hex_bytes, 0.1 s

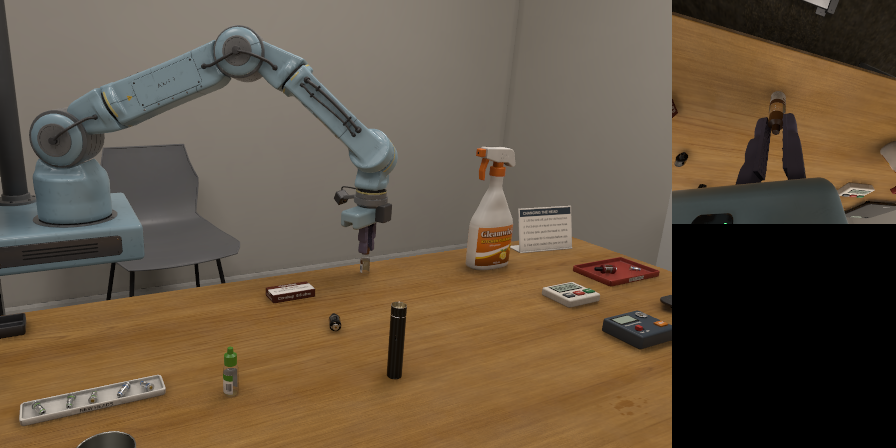R 81 368 1117, 0 100 1, 59 -1 80, 15. Camera 431, 1 28 96, 100 -3 0

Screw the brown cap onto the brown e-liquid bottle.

7EE7F5802806800AB5FFF
